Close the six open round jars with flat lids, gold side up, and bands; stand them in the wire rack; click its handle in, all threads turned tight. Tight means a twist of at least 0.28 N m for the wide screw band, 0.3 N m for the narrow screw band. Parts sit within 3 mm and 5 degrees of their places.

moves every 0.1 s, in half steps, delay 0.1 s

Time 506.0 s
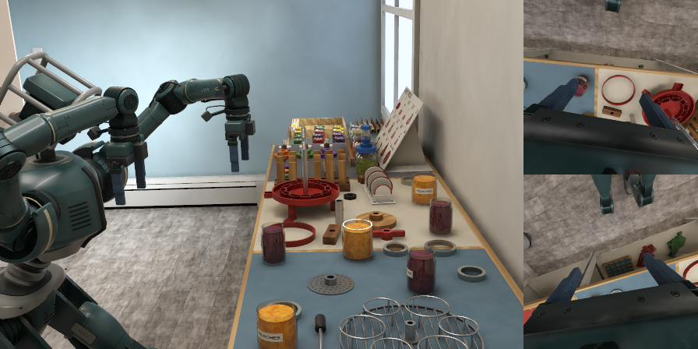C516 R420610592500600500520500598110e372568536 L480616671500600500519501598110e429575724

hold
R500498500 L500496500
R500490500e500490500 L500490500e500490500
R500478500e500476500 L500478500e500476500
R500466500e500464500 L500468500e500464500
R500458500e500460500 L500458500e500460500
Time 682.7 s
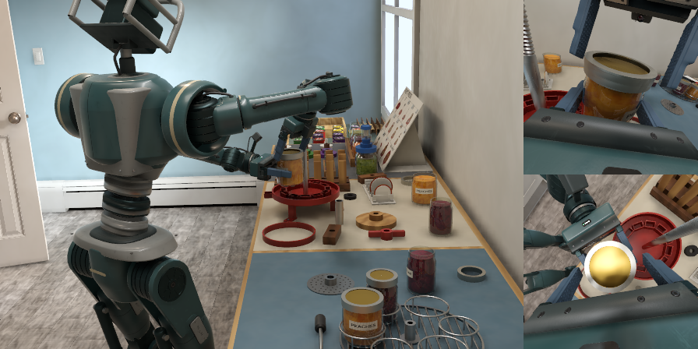C516 R515622711469591528566499575108e540562621 L520633710591509460460500408081e399608743

R498500499493500491500e494480517
R499500497482498479500
R499496497470488464500
R499496497465474454500
R501496498474444459500
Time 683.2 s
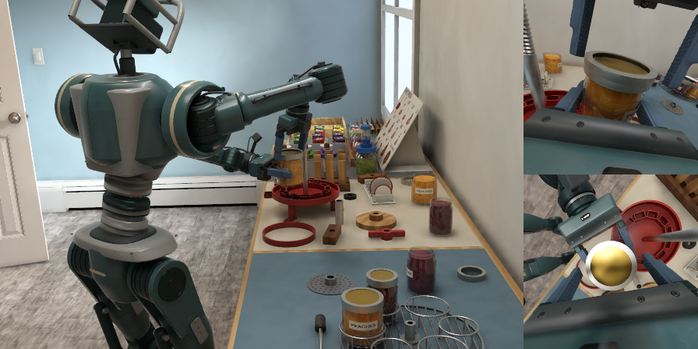C516 R515621710485598512561499579108e537556628 L520633710591509460460500408081e399608743

R501498498486418474500
R501502498496404488500e492498516
R500502500499400496500
R498502499500398500500
R498502499500398500500
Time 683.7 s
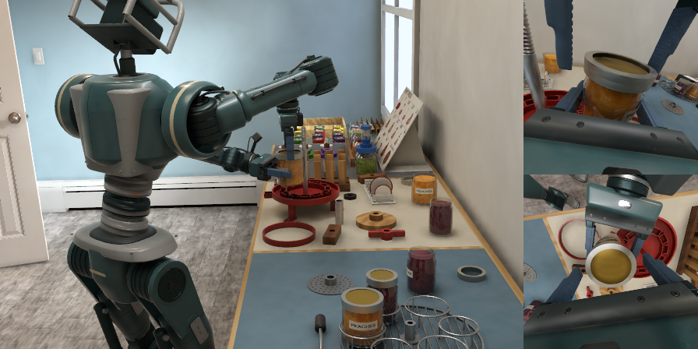C516 R515621710500600500487500599108e533553638 L520633710591509460460500408081e399608743

R500502500500398500500
R500502500500400500500e502506501
R500502500500410500500
R500502500500422500500
R499502497500444500500
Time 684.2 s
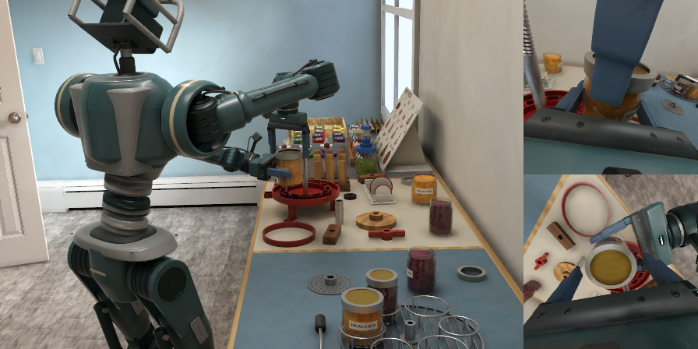C516 R515622710500600500415500553108e534556638 L520633710591509460460500408081e399608743

R498500499500466500500
R498500499500484500500
R500500500
hold
hold
hold
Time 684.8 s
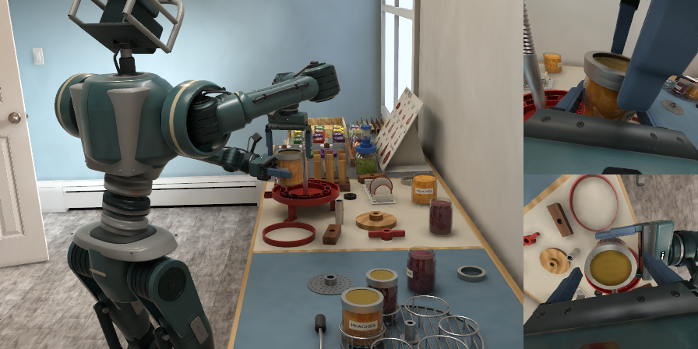C516 R515622710500600500406500533108e534557638 L520633710591509460460500408081e399608743

R500498500500500500484
R502498501500500500470
hold
hold
hold
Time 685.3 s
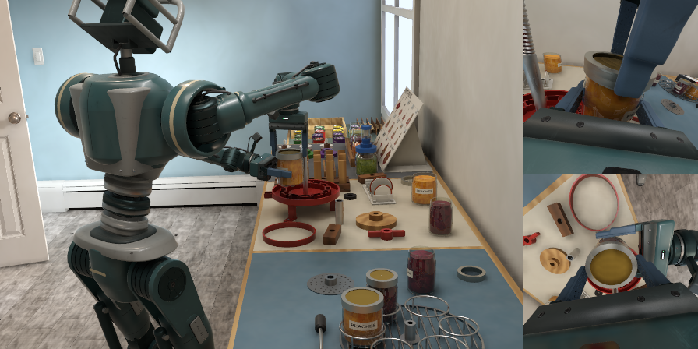C516 R515622710500600500406500533083e534557638 L520633710591509460460500408081e399608743

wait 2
R500500500500504500493
R500500500500524500504
R500500500501550498500
R500500500501578498500e497490501
R500500500500600500500
